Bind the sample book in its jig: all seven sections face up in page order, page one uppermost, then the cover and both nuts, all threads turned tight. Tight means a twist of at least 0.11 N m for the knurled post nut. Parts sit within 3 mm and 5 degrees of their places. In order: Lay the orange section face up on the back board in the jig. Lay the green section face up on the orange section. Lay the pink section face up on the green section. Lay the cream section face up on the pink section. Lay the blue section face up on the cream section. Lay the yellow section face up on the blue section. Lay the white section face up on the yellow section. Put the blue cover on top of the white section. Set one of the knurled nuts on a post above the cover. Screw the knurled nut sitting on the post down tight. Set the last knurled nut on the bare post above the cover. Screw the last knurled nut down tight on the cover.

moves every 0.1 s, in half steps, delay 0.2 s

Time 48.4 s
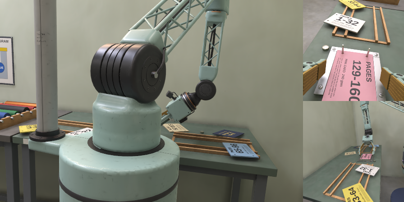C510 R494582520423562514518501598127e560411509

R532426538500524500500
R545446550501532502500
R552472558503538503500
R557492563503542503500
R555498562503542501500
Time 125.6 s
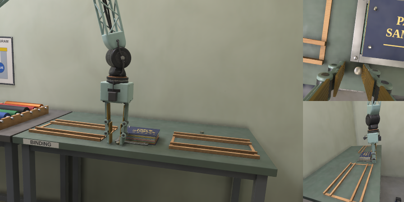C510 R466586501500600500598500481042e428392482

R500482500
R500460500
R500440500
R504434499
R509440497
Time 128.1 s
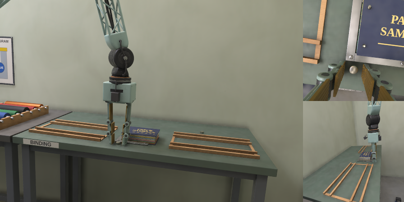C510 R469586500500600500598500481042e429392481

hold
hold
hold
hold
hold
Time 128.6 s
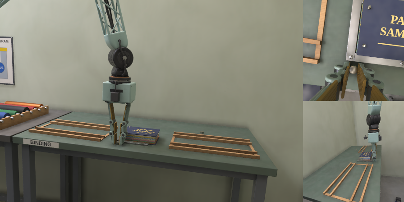C510 R469586500500600501598500481018e429392481

R500496500
R500472500500500500490
R500446500500498500500
R501428502500488500500
R502428506498476501500
R503444509498466501500
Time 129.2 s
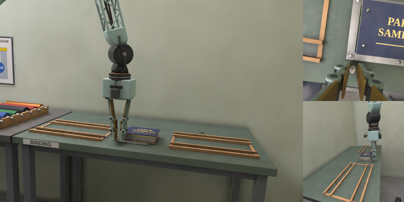C510 R469579500501600501598499482018e423385477

R506462511498462501500
R506478511501460502500
R503482509501460502500
R505486509500460500500
R505488509500460500500
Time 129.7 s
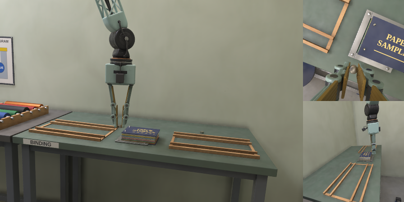C510 R470567502500600500599500514018e416380476

R503490509500460500500
R504492511500460500500
R504494511500460500500
R503496509500462500500
R503496509502462499500
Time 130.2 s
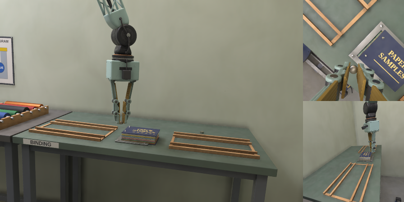C510 R471564505500600500587500549018e415380476

R505496509502460499500
R505496509500460500500
R505498509500460500500
R503498509500462500500
R503498509502462499500
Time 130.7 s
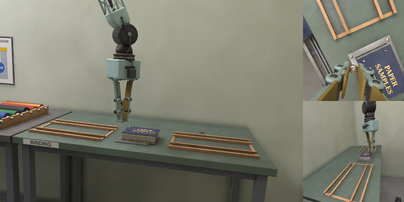C510 R472563507500600500564500577018e415380477

R503498509502460499500
R505498509500460500500
R505498509500460500500
R503498509500462500500
R503498509499460498500
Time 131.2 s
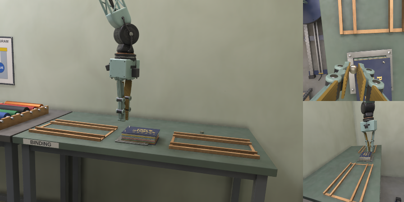C510 R473563510500600500533500594018e415380478

R504498511499460498500
R504498511500460500500
R503498509500462500500
R504498507502464499500
R504500507502470499500
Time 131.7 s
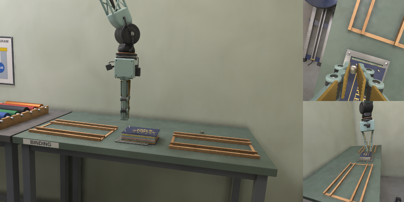C510 R474562512500600500497500600018e415381480

R502502506500476500500
R502502506500484500500
R501500504500492500500
hold
R500500500500498500500
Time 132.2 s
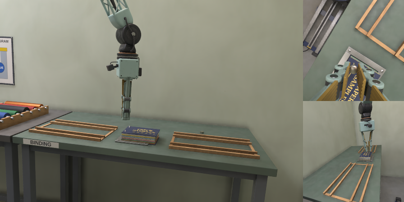C510 R474562514500600500475500597018e415381480

hold
hold
R500520500
R500540500
R503548501
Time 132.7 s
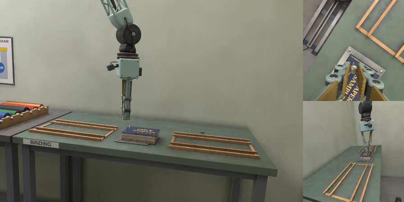C510 R474562514500600500474500596018e416382481

R500540500
R500530500
R497522499
R497516499
R500514500
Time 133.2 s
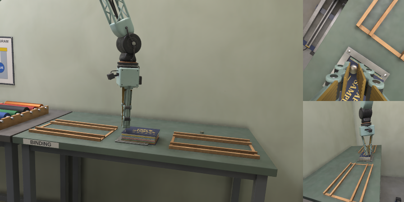C510 R475573514500600500474500596018e421387484

R500512500
R500510500
hold
hold
R500506500500534500500
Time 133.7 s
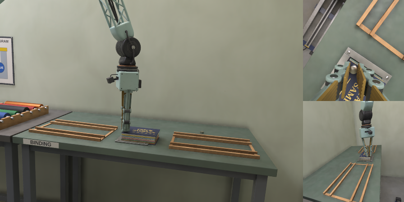C510 R474575514500600500474500596018e423389485

R500506500500568500500
R500506500500584500500
R500506500500586500500
R500506500500586500500
R500506500501586502500
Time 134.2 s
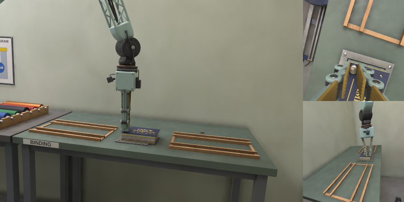C510 R474575514500600500519500598018e423389485

R500506500501586502500
R500506500500586500500
R500506500499584498500
R500506500500584500500
R500506500501586502500
